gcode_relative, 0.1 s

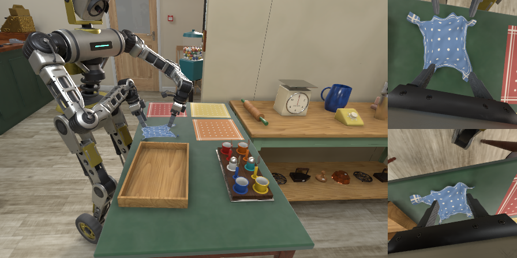R 244 86 51, 28 20 -94, -57 82 0, 66. L 360 165 52, -31 -14 -94, -41 91 0, 80. Base. Camera 909 -700 543, -38 80 -46, 89 45 4

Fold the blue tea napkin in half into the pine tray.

T1 G91 G1 X-1.3 Y3.1 Z-3.2 A0.4 B0.0 C-0.9 S74.8
T2 G91 G1 X-0.8 Y2.6 Z-3.3 A-0.2 B0.4 C-2.8 S77.4
